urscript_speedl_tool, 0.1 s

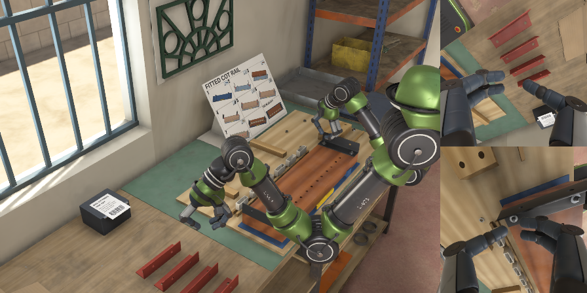R 385 929 1518, 0 100 0, 60 0 -80, 17, tips 0 -17 129, 12 17 131, -12 17 131. L -55 838 915, -8 100 -1, -95 -8 -31, 26, tips 0 22 129, 12 -21 130, -12 -21 130. Base. Camera 1033, -1 54 84, 100 2 0

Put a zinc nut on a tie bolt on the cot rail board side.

speedl(in_tool([0.007, -0.151, -0.111, 0.01, -0.19, 0.35]), a=5) # right
rq_move(222) # right
set_thumb([0.000, 0.000, 0.000]) # right
set_index([0.000, 0.000, 0.000]) # right
set_middle([0.000, 0.000, 0.000]) # right
speedl(in_tool([0.000, 0.000, 0.000, 0.00, 0.00, 0.00]), a=5) # left
rq_move(202) # left
set_thumb([0.000, 0.000, 0.000]) # left
set_index([0.000, 0.000, 0.000]) # left
set_middle([0.000, 0.000, 0.000]) # left
set_base([0.000, 0.000, 0.00])
